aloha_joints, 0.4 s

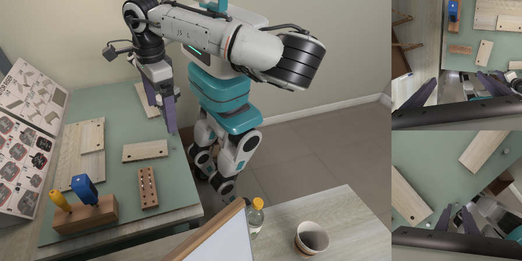R joints 51 30 -83 133 -124 102 163, 250 -85 828, 0 0 -100, -91 -40 0, 32. L joints 133 49 -106 110 121 -98 59, 382 220 1142, 0 0 -100, 0 -100 0, 128. Torso joints 384. Base. Camera 525 693 1534, -34 -64 -69, -87 50 -4
[2.317, 0.860, -1.845, 1.911, 2.120, -1.703, 1.022, 1.00, 0.897, 0.530, -1.453, 2.317, -2.163, 1.777, 2.843, 0.25, 0.384, 0.000, 0.000, 0.000]

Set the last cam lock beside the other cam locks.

[2.316, 0.855, -1.845, 1.909, 2.120, -1.702, 1.023, 1.00, 0.896, 0.533, -1.453, 2.317, -2.164, 1.775, 2.841, 0.25, 0.384, 0.000, 0.000, -0.056]
